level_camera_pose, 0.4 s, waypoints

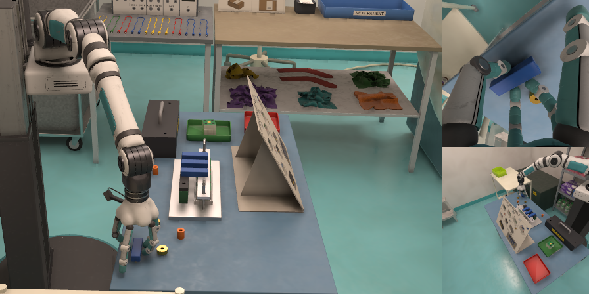R -174 958 1308, 0 100 0, 100 0 2, 32, tips 0 -25 148, 96 -31 142, 14 19 146, -14 19 146, -89 -29 146. Base. Camera 1802, 2 45 89, 100 -4 0
R457739577500600500600500502032t500500500i500500500m500500500r500500500l500500500 B500500500

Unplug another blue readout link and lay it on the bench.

R459722582500600500598500482034t500500499i512496491m501501500r499501500l481494488
